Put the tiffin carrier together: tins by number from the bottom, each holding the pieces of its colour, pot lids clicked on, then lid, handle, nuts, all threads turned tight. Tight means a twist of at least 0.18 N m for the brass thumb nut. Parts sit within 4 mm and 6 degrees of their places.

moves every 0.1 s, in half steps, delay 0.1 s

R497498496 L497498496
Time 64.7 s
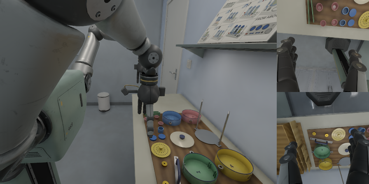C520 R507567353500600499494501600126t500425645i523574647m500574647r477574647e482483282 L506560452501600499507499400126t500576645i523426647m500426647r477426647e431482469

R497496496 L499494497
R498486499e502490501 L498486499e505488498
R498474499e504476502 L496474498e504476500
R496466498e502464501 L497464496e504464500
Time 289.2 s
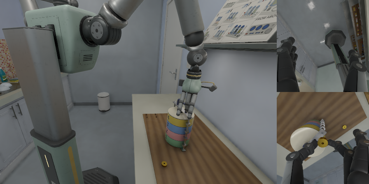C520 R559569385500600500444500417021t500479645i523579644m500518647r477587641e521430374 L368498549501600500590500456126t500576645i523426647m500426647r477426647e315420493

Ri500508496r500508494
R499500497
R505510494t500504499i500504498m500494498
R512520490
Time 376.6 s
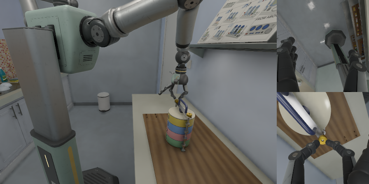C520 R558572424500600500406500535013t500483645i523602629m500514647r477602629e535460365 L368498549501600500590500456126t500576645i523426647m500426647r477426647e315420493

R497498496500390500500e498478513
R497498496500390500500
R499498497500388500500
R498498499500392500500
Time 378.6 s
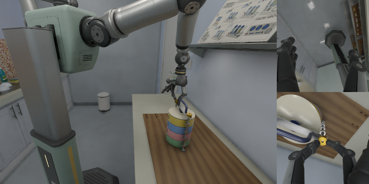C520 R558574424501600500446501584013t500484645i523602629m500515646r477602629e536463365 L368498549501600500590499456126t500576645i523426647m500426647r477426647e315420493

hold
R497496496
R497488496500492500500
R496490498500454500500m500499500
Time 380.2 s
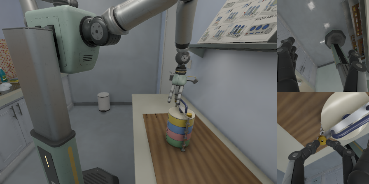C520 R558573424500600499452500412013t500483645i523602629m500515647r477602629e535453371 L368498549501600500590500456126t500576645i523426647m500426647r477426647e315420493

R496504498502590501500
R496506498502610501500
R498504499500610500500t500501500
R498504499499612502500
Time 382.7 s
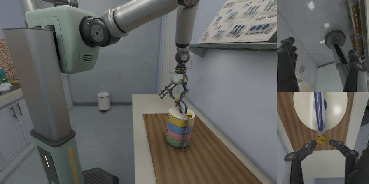C520 R558572424500600500402500483029t500475645i523602629m500523646r477602629e535457367 L368498549501600500590500456126t500576645i523426647m500426647r477426647e315420493

R497502496500414500500
R498512499500446500500
R498522499
R498520499
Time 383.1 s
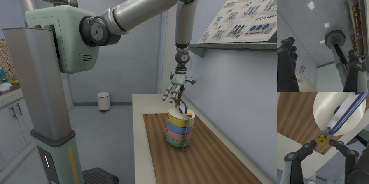C520 R558573423500600500428500431029t500475645i523602629m500523646r477602629e535454369 L368498549501600500590499456126t500576645i523426647m500426647r477426647e315420493

R497512496
R496504498
hold
hold
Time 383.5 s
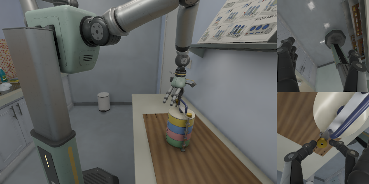C520 R558576423500600500428500430029t500475645i523602629m500523646r477602629e536457370 L368498549501600500590500456126t500576645i523426647m500426647r477426647e315420493

R498498499
Rt500501500
Rt500504500m500496500
hold
Rt500504500
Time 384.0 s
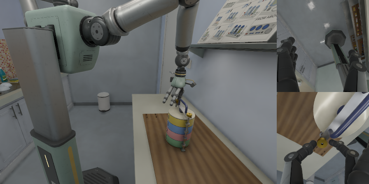C520 R558576424500600500428500431026t500477645i523602629m500521646r477602629e536457370 L368498549501600500590500456126t500576645i523426647m500426647r477426647e315420493

Rt500499500m500496500
Rt500501500m500500501
Rt500507498i500499501m500490497r500498502
Rt500517494i500497503m500477490r500494505
Rt500524489i500495505m500467481
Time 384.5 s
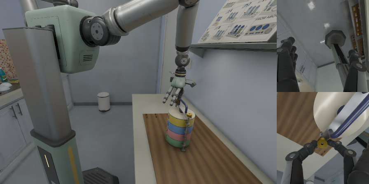C520 R558576424500600500428500431020t500479645i523602629m500517646r477602630e536457370 L368498549501600500590500456126t500576645i523426647m500426647r477426647e315420493

Ri500494505m500469483r500494505
R496498498501502498500t500524489i500494505m500468482r500494505
R496496498501514498500i500494505m500468483r500493505
R496496498500528500500t500523490i500493505r500493505
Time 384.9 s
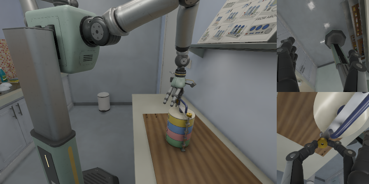C520 R558577424500600500425500434018t500480644i523595635m500516645r477593637e536457369 L368498549501600500590500456126t500576645i523426647m500426647r477426647e315420493

R496496498500536500500r500493504
R496496498500536500500i500495504r500493504
R496496498500536500500i500494503r500494503
R496496498500536500500i500495503r500494503
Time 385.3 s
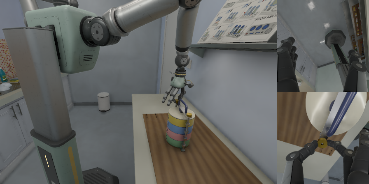C520 R558577424500600500410500456018t500480644i523588640m500516645r477585642e537458369 L368498549501600500590500456126t500576645i523426647m500426647r477426647e315420493

R496496498500534500500r500494503
R496496498500534500500i500496502r500495503
R496496498501536498500
R496496498501534498500
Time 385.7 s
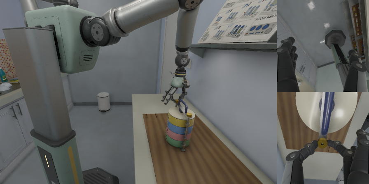C520 R558577424500600500402500481018t500480644i523583643m500516645r477579645e537459368 L368498549501600500590500456126t500576645i523426647m500426647r477426647e315420493

R496496498500526500500i500497501r500499500
R496496498500518500500
R496498498500514500500i500497501
R496498498500496500500
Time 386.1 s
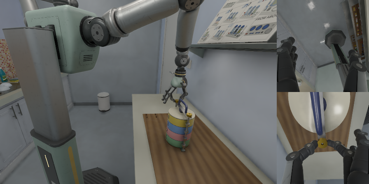C520 R558577424500600500400500496018t500480644i523579644m500516645r477578645e537460367 L368498549501600500590500456126t500576645i523426647m500426647r477426647e315420493

hold
hold
hold
hold
R496496498500510500500
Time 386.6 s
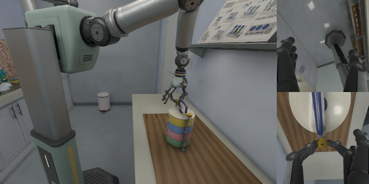C520 R558577424500600500400500492018t500480644i523578645m500516645r477578645e537460368 L368498549501600500590500456126t500576645i523426647m500426647r477426647e315420493

R496496498500518500500
hold
hold
hold
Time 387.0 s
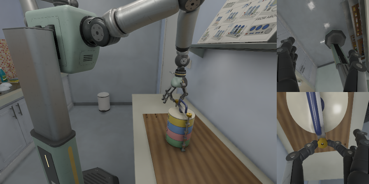C520 R558577424500600499400500499018t500480644i523578645m500516646r477578645e537460367 L368498549501600500590500456126t500576645i523426647m500426647r477426647e315420493

Rt500512496m500483493
R496494498t500501500m500499500
Rt500499500m500501500
hold
Rt500500499m500500499
R498494499t500500499m500500499
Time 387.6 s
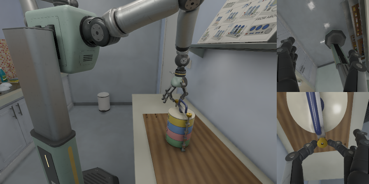C520 R557576424500600499400500500023t500478645i523578645m500518646r477578645e537460367 L368498549501600500590500456126t500576645i523426647m500426647r477426647e315420493

R498480499t500496500i500502499m500505500r500502499
R494464499t500491500i500512494m500511501r500512493
R471450504t500487501i500514492m500514501r500514492
R444446510t500487500i500514492m500514500r500514492
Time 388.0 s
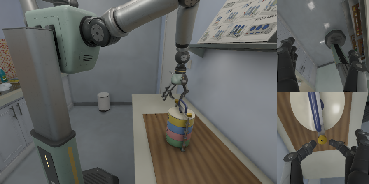C520 R555570424500600499400500500038t500471645i523587640m500527646r477587640e534456366 L368498549501600500590500456126t500576645i523426647m500426647r477426647e315420493

R417460515t500487500i500513491m500512500r500511492
R400482518t500492500i500510492r500510492
R397494519i500507494r500508494
R406498519
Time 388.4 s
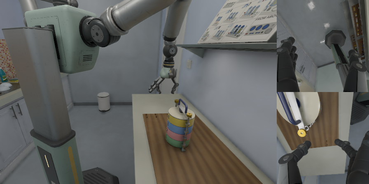C520 R535564428500600499400500500060t500460645i523599633m500538646r477600631e533453365 L368498549501600500590500456126t500576645i523426647m500426647r477426647e315420493

R434498512r500503498
R461498508i500504497
R481498502
Ri500501498
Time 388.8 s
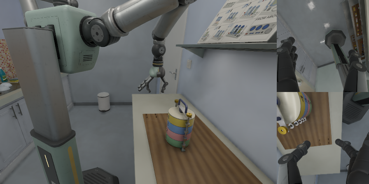C520 R526564430500600499400500500061t500459645i523602630m500539646r477603629e535456367 L368498549501600500590500456126t500576645i523426647m500426647r477426647e315420493

hold
hold
Ri500501500
hold
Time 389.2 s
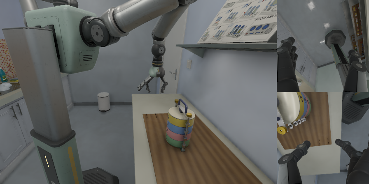C520 R526564430500600499400500500061t500459645i523603629m500539646r477603629e535456367 L368498549501600500590500456126t500576645i523426647m500426647r477426647e315420493

hold
hold
hold
hold
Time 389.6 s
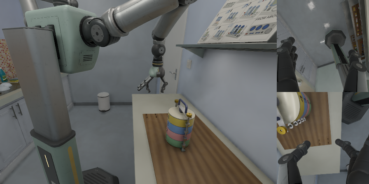C520 R526564430500600499400500500061t500459645i523603629m500539646r477603629e535456367 L368498549501600500590499456126t500576645i523426647m500426647r477426647e315420493

hold
hold
hold
hold
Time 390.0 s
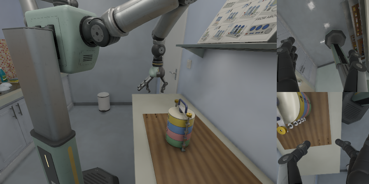C520 R526564430500600499400500500061t500459645i523603629m500539646r477603629e535456367 L368498549501600500590499456126t500576645i523426647m500426647r477426647e315420493

hold
hold
hold
hold
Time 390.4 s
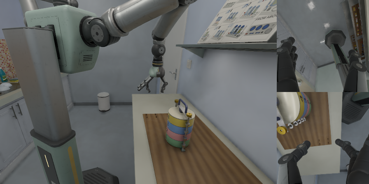C520 R526564430500600499400500500061t500459645i523603629m500539646r477603629e535456367 L368498549501600500590499456126t500576645i523426647m500426647r477426647e315420493

done
